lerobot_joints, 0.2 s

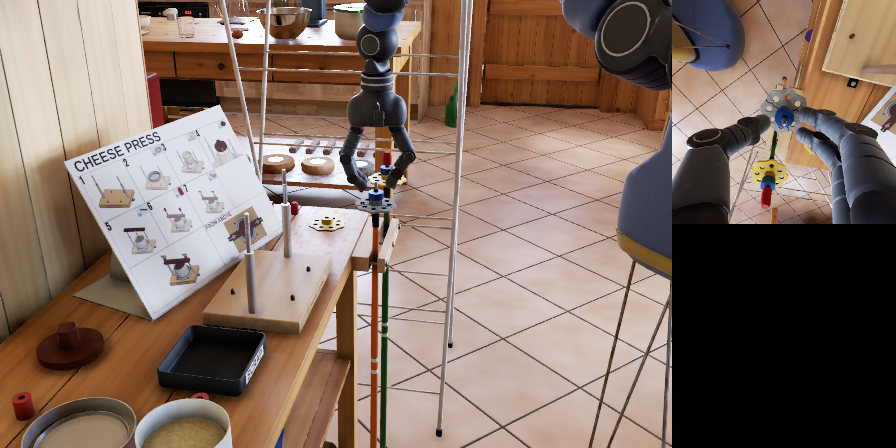R joints 21 116 -30 138 -69 11 160, 375 -575 158, -1 -1 -100, 86 -51 0, 34, tips 0 -29 176, 15 27 178, -15 27 178. Torso joints 638. Base. Camera 1031 536 630, -42 -82 -40, -89 46 -1
{"j1.pos": 21.3, "j2.pos": 115.8, "j3.pos": -29.5, "j4.pos": 138.4, "j5.pos": -68.9, "j6.pos": 11.0, "j7.pos": 160.1, "grip.pos": 22, "thumb_x.pos": 0.0, "thumb_y.pos": -29.2, "thumb_z.pos": 176.4, "index_x.pos": 15.2, "index_y.pos": 27.5, "index_z.pos": 178.1, "middle_x.pos": -15.2, "middle_y.pos": 27.3, "middle_z.pos": 178.1, "t1.pos": 637.8, "forward.pos": 0.0, "left.pos": 0.0, "turn_left.pos": 0.0}

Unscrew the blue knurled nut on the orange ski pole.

{"j1.pos": 21.4, "j2.pos": 114.8, "j3.pos": -31.5, "j4.pos": 138.3, "j5.pos": -67.9, "j6.pos": 9.2, "j7.pos": 161.2, "grip.pos": 23, "thumb_x.pos": 0.0, "thumb_y.pos": -28.9, "thumb_z.pos": 176.5, "index_x.pos": 15.2, "index_y.pos": 27.2, "index_z.pos": 178.4, "middle_x.pos": -15.2, "middle_y.pos": 28.0, "middle_z.pos": 178.4, "t1.pos": 637.9, "forward.pos": 0.0, "left.pos": 0.3, "turn_left.pos": 0.0}
